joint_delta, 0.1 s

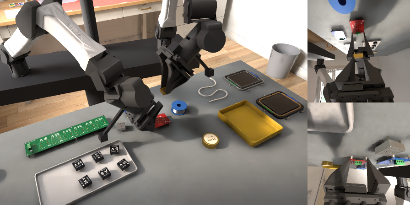R joints 37 56 65 36 51 -54, 449 92 14, -13 69 -72, -99 -17 2, 49. L joints 7 18 100 46 43 -68, 438 158 134, 11 -75 -65, 99 14 0, 24. Camera 950 -59 541, -73 25 -64, 33 94 0

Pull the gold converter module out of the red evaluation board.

R500501500492500500490 L500500500501499498490
